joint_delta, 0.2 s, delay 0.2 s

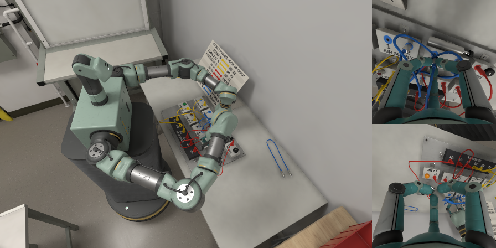R joints 100 36 -83 98 -114 119 109, 488 -150 229, -6 13 -99, -7 99 13, 11, tips 0 -12 130, 15 8 130, -11 6 130. L joints 87 16 -88 68 -130 111 -5, 595 90 83, -1 2 -100, 93 -37 -2, 7, tips 0 12 144, 10 -6 144, -9 -6 143. Torso joints 332. Base. Camera 328 -582 1044, 5 57 -82, 100 -9 0

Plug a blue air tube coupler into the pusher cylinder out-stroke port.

R500500500500500500500489t501502498i490492493m504503499 L488492493490494491503510t500477486i473515478m526515479 B500500500
